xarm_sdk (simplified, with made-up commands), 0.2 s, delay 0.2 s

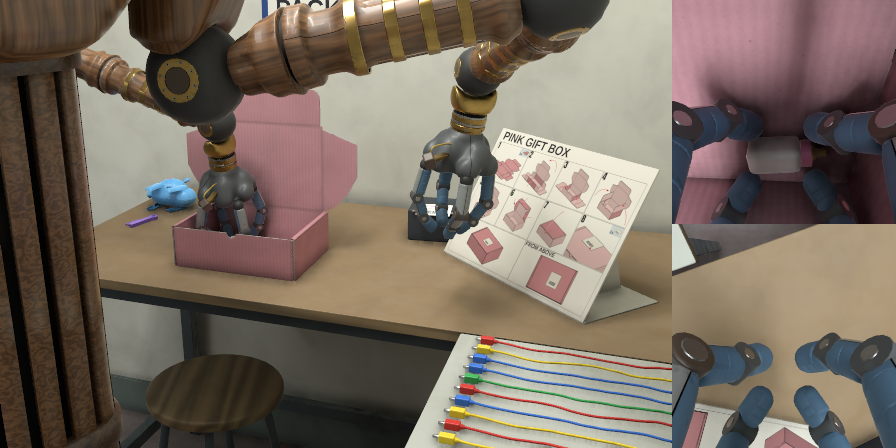R 593 -297 165, -1 18 -98, 68 72 12, 31, tips 0 -26 179, 25 0 179, 0 25 178, -26 0 178. L 565 242 26, 19 8 -98, -92 37 -15, 54, tips 0 34 178, 35 0 178, 0 -40 179, -37 0 179. Base. Camera -573 -1030 626, 72 62 -32, 65 -76 -1
right.set_servo_cartesian([593.1, -297.2, 165.4, 172.9, -7.7, 137.6])
right.set_gripper_position(135)
right.move_thumb(0.0, -25.7, 178.8)
right.move_index(25.4, -0.1, 178.8)
right.move_middle(0.1, 25.1, 178.4)
right.move_ring(-25.8, -0.3, 178.4)
left.set_servo_cartesian([564.9, 242.3, 26.0, -171.3, 8.4, -110.4])
left.set_gripper_position(235)
left.move_thumb(0.0, 34.1, 177.9)
left.move_index(35.2, 0.0, 178.4)
left.move_middle(0.4, -39.6, 178.8)
left.move_ring(-36.5, -0.3, 179.1)
base.move(0.0, 0.0, 0.0)

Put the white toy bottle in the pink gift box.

right.set_servo_cartesian([593.3, -297.0, 165.4, 172.9, -7.7, 137.6])
right.set_gripper_position(137)
right.move_thumb(0.0, -25.0, 178.6)
right.move_index(26.1, -0.1, 178.3)
right.move_middle(0.1, 25.5, 178.5)
right.move_ring(-26.1, -0.3, 178.6)
left.set_servo_cartesian([565.0, 242.6, 70.8, -171.3, 8.4, -110.3])
left.set_gripper_position(185)
left.move_thumb(0.0, 32.5, 177.8)
left.move_index(30.9, 0.0, 177.0)
left.move_middle(0.4, -33.3, 177.3)
left.move_ring(-31.3, -0.3, 177.0)
base.move(0.2, 0.0, 0.0)
